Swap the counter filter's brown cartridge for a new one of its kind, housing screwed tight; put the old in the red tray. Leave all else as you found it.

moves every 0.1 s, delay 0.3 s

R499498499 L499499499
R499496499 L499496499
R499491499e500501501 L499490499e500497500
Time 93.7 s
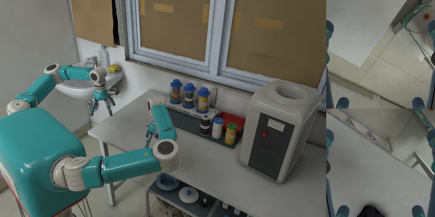C532 R494704497500600501428500570126t500427623i572500623m500572623r428500623e505660426 L416698561499600501571501430126t500573623i573500623m500427623r427500623e350656586

R500483499e500498502 L499483499e501491499
R500477499e499493502 L499477499e501486499
R499473499e498488502 L499473499e501482498
R499474500e498485502 L500474500e500480498
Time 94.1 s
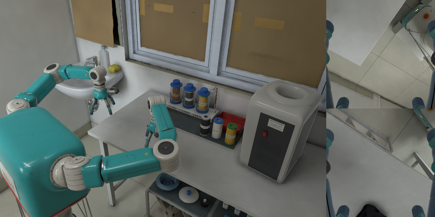C532 R494701497500600501428500570126t500427623i572500623m500572623r428500623e505660426 L416696561499600500571501430126t500573623i573500623m500427623r427500623e350655586

R499477500e498485501 L500477500e501482498
R499479500e499486501 L499479499e500483499
R500477499e499484501 L499478499e499481499
R499478499e499485500 L499478499e500482499
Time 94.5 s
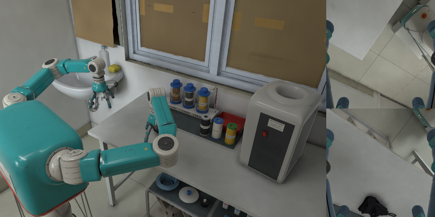C532 R494691497500600501428500570126t500427623i572500623m500572623r428500623e504655427 L416685561499600501571501430126t500573623i573500623m500427623r427500623e350647585

R499478499e499485501 L500478499e500481499
R499478500e499484501 L500477500e500480499
R500478499e499484501 L499478500e500481499
R499480499e499486501 L499480499e499483500
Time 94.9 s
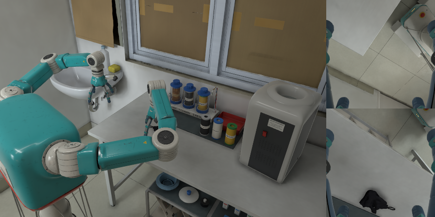C532 R494682497500600501428500570126t500427623i572500623m500572623r428500623e503648427 L416676561499600501571501430126t500573623i573500623m500427623r427500623e350639584

R499483499e499489501 L499483499e500485500
R499489500e499493501 L499488499e500489500
Re499500501 L499495499e499496500
Le500500500
